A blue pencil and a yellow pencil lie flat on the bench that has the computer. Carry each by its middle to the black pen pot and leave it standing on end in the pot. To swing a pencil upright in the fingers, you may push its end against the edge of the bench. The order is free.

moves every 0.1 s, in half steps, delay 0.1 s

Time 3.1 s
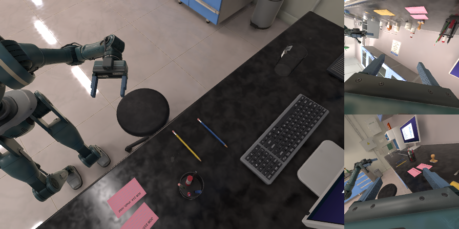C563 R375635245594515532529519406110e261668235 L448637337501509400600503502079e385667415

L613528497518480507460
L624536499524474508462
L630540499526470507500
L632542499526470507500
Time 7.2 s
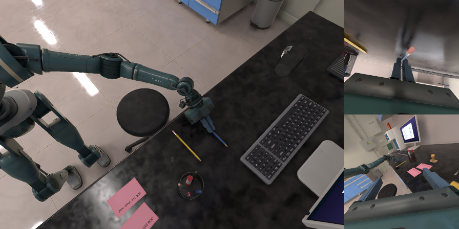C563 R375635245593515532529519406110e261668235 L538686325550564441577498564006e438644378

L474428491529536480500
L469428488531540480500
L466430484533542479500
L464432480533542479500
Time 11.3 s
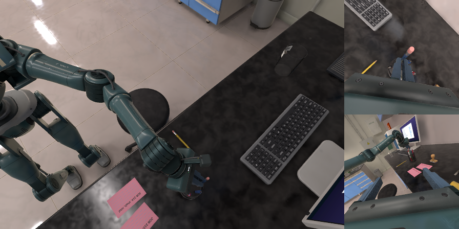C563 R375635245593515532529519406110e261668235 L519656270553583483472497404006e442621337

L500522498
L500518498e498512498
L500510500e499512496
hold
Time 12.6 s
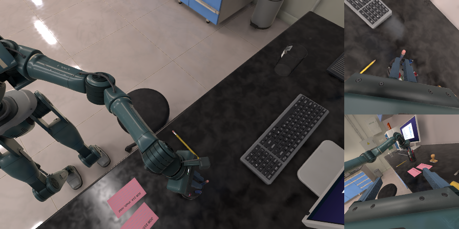C563 R375635245594515532529519406110e261668235 L519660270553583483472498404012e442624337

L470452512500498500500
L457432520494492503500
L450428528489482508500
L456438535480470514500
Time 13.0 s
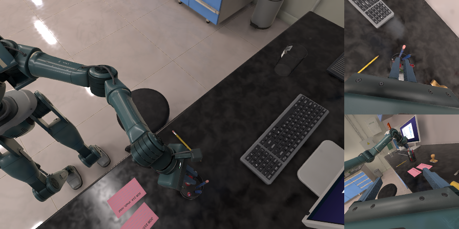C563 R375635245593515532529519406110e261668235 L512649273552583483476495403012e444622343

L464454537473460519500
L471468542470454522500
L474474546470452522500
L477480549472454522500
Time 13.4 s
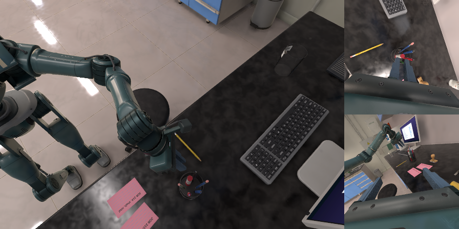C563 R375635245593515532529519406110e261668235 L504639282546586480512472405012e446621354

L479484551472454522500
L482490552470454522500
L482496554470454522500
L484504556470454522500
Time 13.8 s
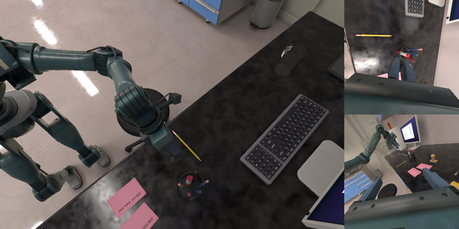C563 R375635245593515532529519406110e261668235 L500637293540588476547457423012e446623366

L488510555470454522500e490520563
L492516554470454522500
L494522554472454522500
L498528551471454520500
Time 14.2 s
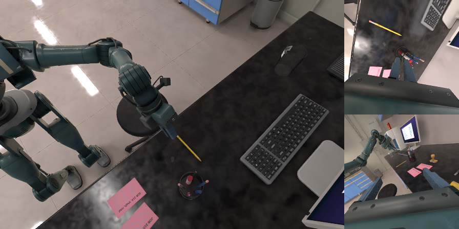C563 R375635245593515532529519406110e261668235 L497640305536588469575452454012e443626379

L499532547469454520500
L502538542470454522500
L505544538470454522500
L508548533472454522500
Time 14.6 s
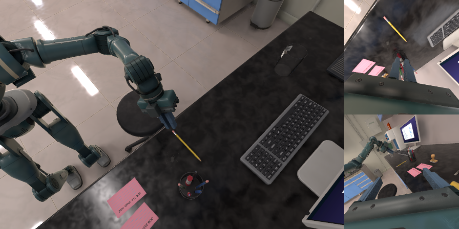C563 R375635245593515532529519406110e261668235 L498648314536585462591459493012e438625394

L509550527472454522500
L510552520469454520500
L511556516469454520500
L512556512469454520500
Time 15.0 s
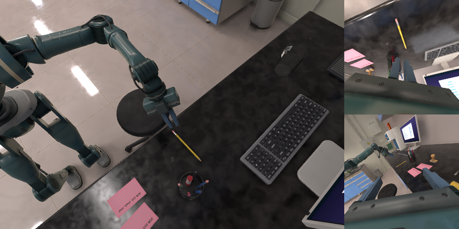C563 R375635245593515532529519406110e261668235 L500658319537582456592472527012e434622401

L514556508471454520500
L515556501473458519500
L514558497477464517500
L513556493484476511500
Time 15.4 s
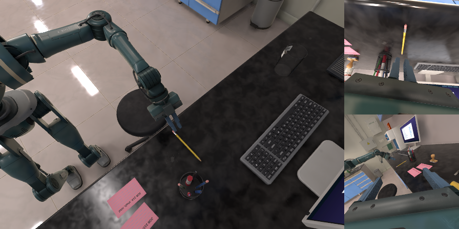C563 R375635245593515532529519406110e261668235 L503671320541577452579496561012e433621404

L511550492493488505500
L507532495
L502512498500498500500
hold
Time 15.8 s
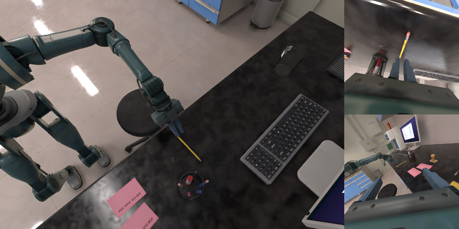C563 R375635245593515532529519406110e261668235 L504678319542577451576500565012e433625402

hold
L519522482500500500520
L534544463
L533556459
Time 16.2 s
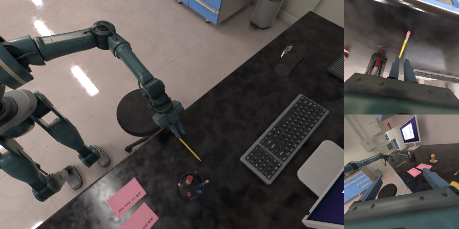C563 R375635245594515532529519406110e261668235 L508683315542577451576500565023e435633397

L523550473
L510540488
L504532497
L500518502
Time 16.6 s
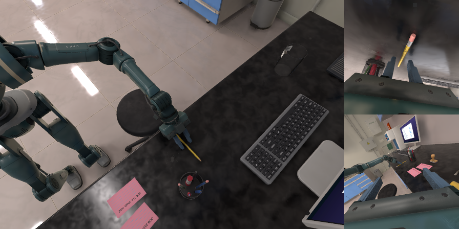C563 R375635245594515532529519406110e261668235 L510691311542577451576500565032e435639391

hold
hold
L500504500500500502468
hold
L500502500
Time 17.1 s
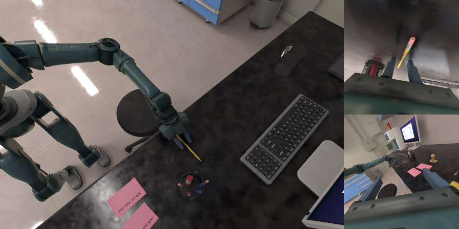C563 R374635245594515532529519406110e261668235 L511691311542576451576500565032e435640391

hold
L497502496500500500500
L498498498
L500474498502502500500
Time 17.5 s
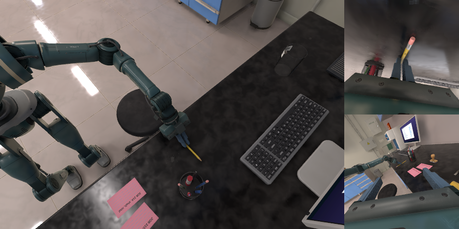C563 R375635245594515532529519406110e261668235 L511691311542577452576500566006e435640391

L500446500504504499500
L502424500515516495500
L500422498529528490500
L501422494536534487500
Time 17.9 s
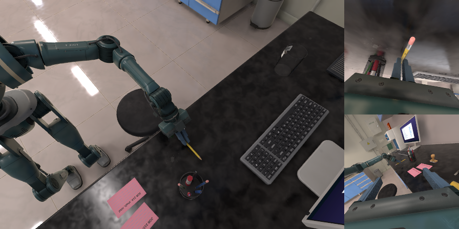C563 R375635245594515532529519406110e261668235 L511682311541578453579496562006e436636391

L500424492540538486500
L500424490540540486500
L500424488540540486500
L501426485542538486500
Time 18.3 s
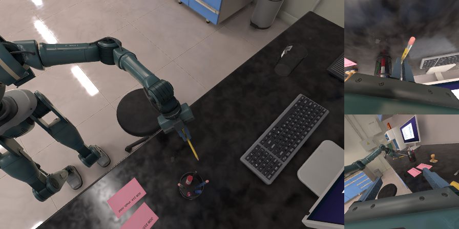C563 R375635245594515532529519406110e261668235 L511666310538586466590474534006e441632383

L503426483542538486500
L502428479542540486500
L501428475542540486500
L504430469540540486500
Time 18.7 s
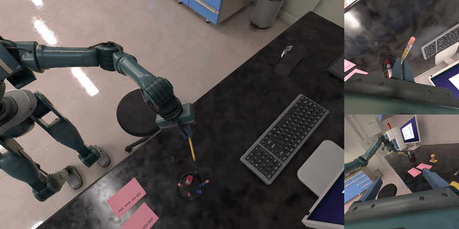C563 R375635245594515532529519406110e261668235 L511650306538591482592460497006e445626370

L505432464540540486500
L506438458542540484500
L507442452542540484500
L511454441540538484500
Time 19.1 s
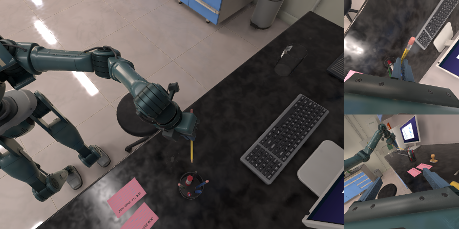C563 R375635245594515532529519406110e261668235 L512636299544590497581459459006e446616355

L512466435540538486500
L513488432540538486500
L514506436536536487500
L513520449530532488500
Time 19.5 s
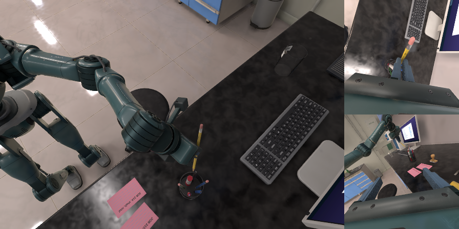C563 R375635245594515532529519406110e261668235 L515629284555583511559471425006e441607333

L509524464525526491500
L504520481513514495500
L501508494504504497500
L500500500
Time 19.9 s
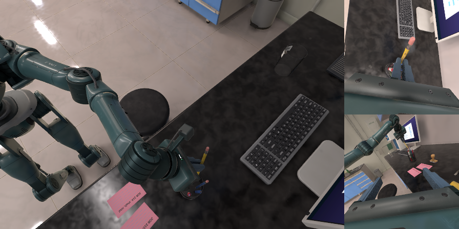C563 R375635245594515532529519406110e261668235 L517633278561578514545480413006e439608328

hold
L502502498500502500500
L504512491508508498500
L508526486517516495500
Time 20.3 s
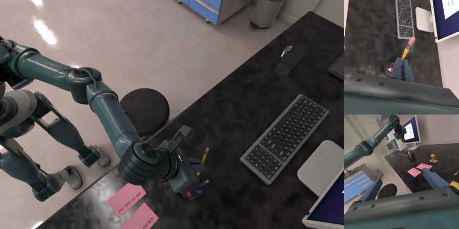C563 R375635245594515532529519406110e261668235 L517633278561578514545480413006e439608328

L507540482525524491500
L503552485527528491500
L500558492521522492500
L499556496513514495500
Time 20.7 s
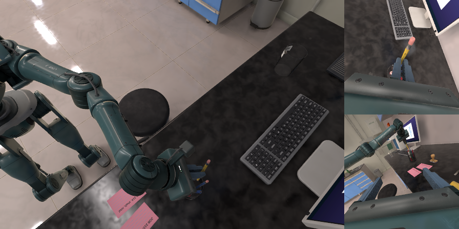C563 R375635245593515532529519406110e261668235 L518640275567572516530493405006e439612327

L500546500
L500534500
L500518500
L500506500
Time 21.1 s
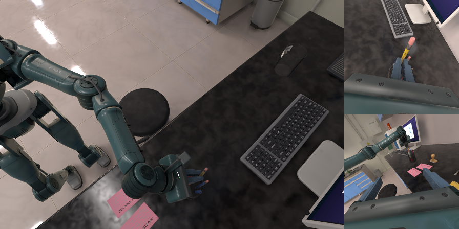C563 R375635245593515532529519406110e261668235 L518651274569570516524498403006e439617329

hold
hold
L500510498
L500518498
L502522498
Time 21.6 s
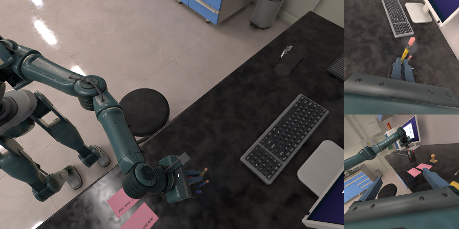C563 R375635245593515532529519406110e261668235 L518652274569570516524498403006e439618328

L502518500
L500512500
hold
hold
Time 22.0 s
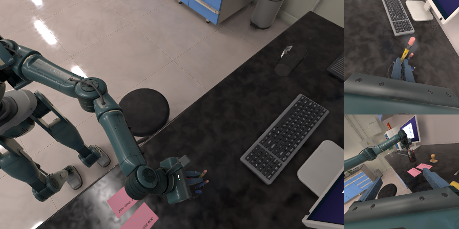C563 R375635245593515532529519406110e261668235 L518655274569570516524498403006e439619328

hold
L500498500500500500510
L500498500500500500508
hold
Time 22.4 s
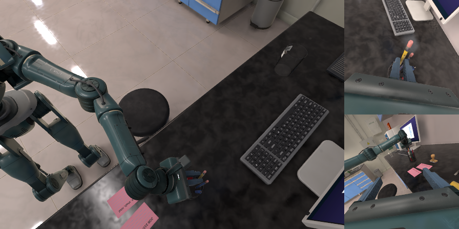C563 R375635245593515532529519406110e261668235 L518655274569570516524498403014e439619328

hold
hold
hold
L483484497
L466466492
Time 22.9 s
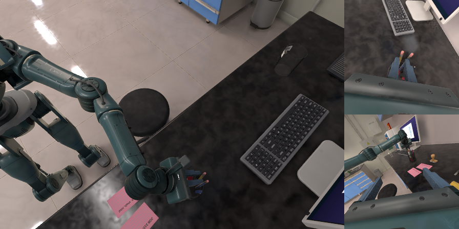C563 R375635245593515532529519406110e261668235 L518655274569570516524498403014e439619328

L453450489
L447446488
L447442490
L451444489
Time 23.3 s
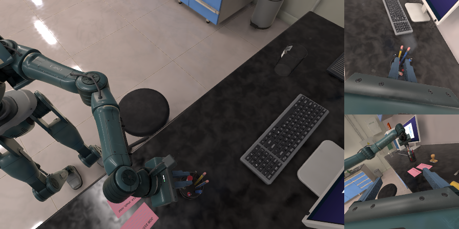C563 R375635245593515532529519406110e261668235 L508645271570570516524498403014e441616331

Re502500500 L460454491e500472500
L470466492e498472502
L483480497
hold
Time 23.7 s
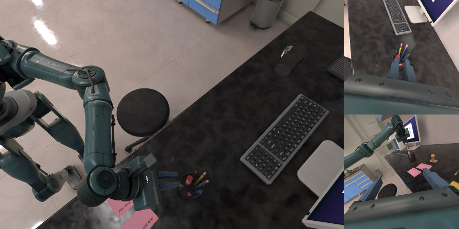C563 R375635245593515532529519406110e261668235 L500635269570570516524498403014e441610332

hold
hold
hold
hold
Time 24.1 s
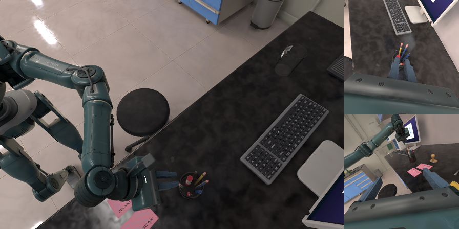C563 R375635245594515532529519406110e261668235 L500635269569570516524498403014e441610332

hold
hold
hold
hold
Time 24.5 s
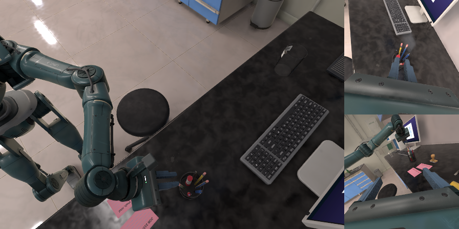C563 R375635245594515532529519406110e261668235 L500635269569570516524498403014e441610332

done
